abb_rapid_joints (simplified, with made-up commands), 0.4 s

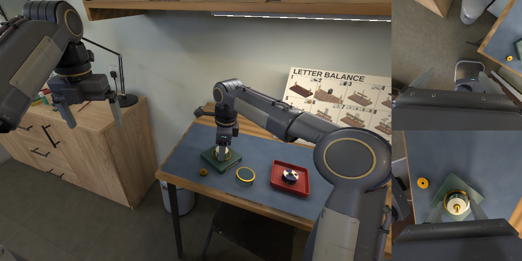R joints -10 36 19 67 -29 88 -49, 529 -107 58, 0 0 -100, 98 -19 0, 62. L joints -14 20 2 50 -22 115 7, 453 248 236, 0 0 -100, 0 -100 0, 110. Torso joints 314. Base. Camera 60 -2 498, 80 -2 -60, -3 -100 0
T_ROB_R: MoveAbsJ [-10.4,36.0,18.6,66.7,-28.9,88.5,-49.5], v10, fine, tool0;
T_ROB_R: g_MoveTo 62.3;
T_ROB_L: MoveAbsJ [-14.2,19.6,1.8,49.8,-21.9,114.7,7.4], v10, fine, tool0;
T_ROB_L: g_MoveTo 110.0;
Set_torso [314.5];
Set_base [0.0,0.0,0.0];

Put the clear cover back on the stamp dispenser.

T_ROB_R: MoveAbsJ [-12.6,35.7,18.8,59.3,-28.7,96.1,-50.9], v150, fine, tool0;
Set_base [0.1,0.0,0.0];
